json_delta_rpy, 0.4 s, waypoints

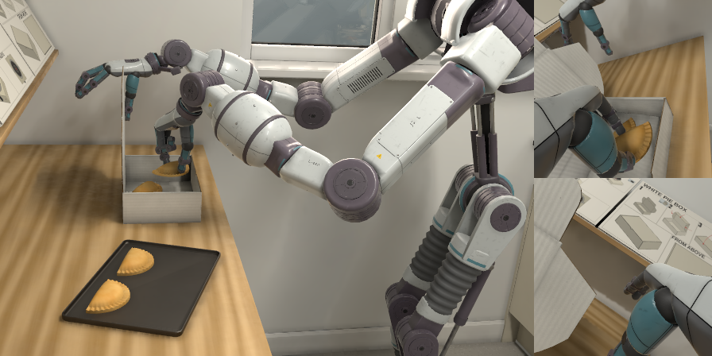R 973 -158 1051, 45 16 -88, 84 27 48, 119, tips 21 -14 152, 30 130 154, 6 130 154. L 754 32 951, -1 0 -100, -79 61 1, 18, tips 22 -31 153, 23 -84 154, 9 -56 79. Base. Camera 567 1622 1507, -4 -94 -34, -100 1 6

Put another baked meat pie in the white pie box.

{"right": {"position": {"x": 0.0, "y": 0.6, "z": 1.5}, "rotation": {"roll": 0.0, "pitch": -0.1, "yaw": 0.0}, "thumb": {"thumb_x": -0.1, "thumb_y": 0.2, "thumb_z": 0.0}, "index": {"index_x": 0.1, "index_y": -0.1, "index_z": 0.0}, "middle": {"middle_x": -0.1, "middle_y": -0.1, "middle_z": 0.0}}, "left": {"position": {"x": -0.8, "y": 2.0, "z": -53.6}, "rotation": {"roll": -0.2, "pitch": -0.2, "yaw": -0.1}, "grip": 0.03, "thumb": {"thumb_x": 0.7, "thumb_y": -6.9, "thumb_z": -1.3}, "index": {"index_x": 0.8, "index_y": 6.1, "index_z": -1.3}, "middle": {"middle_x": 0.0, "middle_y": -0.1, "middle_z": 0.0}}, "base": {"forward": 0.0, "left": 0.1, "turn_left": 0.0}}
